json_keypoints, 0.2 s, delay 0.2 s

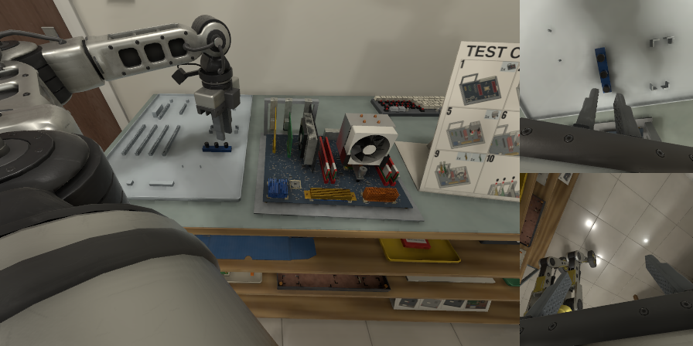R 334 -439 272, 0 0 -100, 0 -100 0, 110. L 350 456 65, 0 0 -100, 93 38 0, 24. Base. Head 46 45. Camera 96 59 374, 49 51 -70, 72 -69 0
{"right": {"points": [333.5, -438.8, 392.2, 333.5, -373.9, 272.2, 333.6, -503.9, 272.2]}, "left": {"points": [350.2, 456.7, 184.6, 370.6, 464.5, 64.6, 330.1, 447.9, 64.7]}, "base": [0.0, 0.0, 0.000], "head": [0.809, 0.779]}

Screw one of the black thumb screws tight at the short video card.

{"right": {"points": [333.3, -439.0, 391.9, 333.3, -374.0, 271.9, 333.3, -504.0, 271.9]}, "left": {"points": [350.3, 456.8, 156.1, 370.5, 464.7, 36.0, 330.2, 447.8, 36.1]}, "base": [0.0, -0.1, 0.000], "head": [0.807, 0.779]}
